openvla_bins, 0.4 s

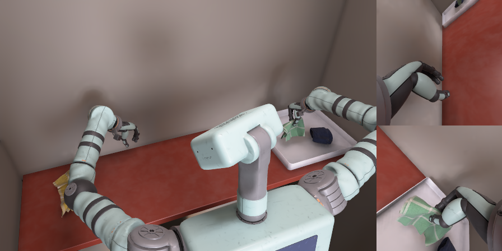R 441 -18 1317, 0 78 63, -36 -59 73, 1, tips 12 21 104, 17 35 103, 5 35 103. L -226 65 1216, 1 78 63, -64 48 -59, 26, tips 12 -20 104, 18 -59 105, 4 -59 105. Base. Camera 947, -1 -77 -63

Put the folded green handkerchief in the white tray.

129 131 174 129 130 129 0 128 128 128 128 128 128 128 128 128 127 124 132 129 128 128 83 128 128 128 128 128 128 128 128 128 128 128 128
